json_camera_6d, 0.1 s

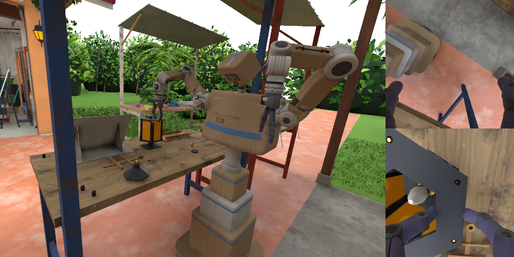R -264 -69 1349, -12 96 26, 70 27 -66, 31, tips 0 -23 145, 0 24 146. L 267 18 672, -9 97 24, -15 22 -96, 126, tips 0 75 146, 0 -74 147. Base. Camera 515, 9 -97 -24
{"right": {"position": [-0.264, -0.069, 1.349], "rotation": [0.700, -0.103, 0.707, 0.704, 0.272, -0.657], "gripper": 0.031, "thumb": [0.000, -0.023, 0.145], "index": [0.000, 0.024, 0.146]}, "left": {"position": [0.267, 0.018, 0.672], "rotation": [0.985, 0.120, -0.122, -0.146, 0.225, -0.963], "gripper": 0.126, "thumb": [0.000, 0.075, 0.146], "index": [0.000, -0.074, 0.147]}, "base": [0.000, 0.000, 0.000]}

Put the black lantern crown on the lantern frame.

{"right": {"position": [-0.265, -0.059, 1.351], "rotation": [0.700, -0.105, 0.707, 0.704, 0.270, -0.657], "gripper": 0.016, "thumb": [0.000, -0.006, 0.138], "index": [0.000, -0.002, 0.135]}, "left": {"position": [0.267, 0.018, 0.672], "rotation": [0.985, 0.120, -0.122, -0.147, 0.226, -0.963], "gripper": 0.126, "thumb": [0.000, 0.075, 0.146], "index": [0.000, -0.074, 0.147]}, "base": [0.000, 0.000, 0.000]}
